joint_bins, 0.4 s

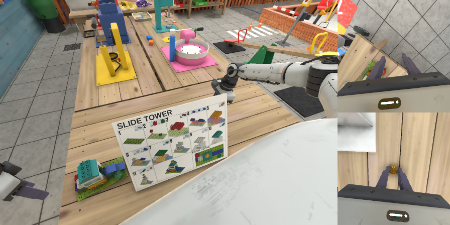R joints 67 65 -95 63 -73 60 -84, 467 -493 21, 6 20 -98, 97 -26 0, 31. L joints 49 57 -61 101 68 -87 -12, 440 320 78, 0 0 -100, 77 63 0, 62. Torso joints 387. Base. Head -29 50. Camera 137 -37 612, 56 -31 -77, -48 -88 0

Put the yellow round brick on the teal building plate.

141 127 121 135 126 132 138 41 129 128 128 128 129 127 128 123 126 128 128 128 128 128
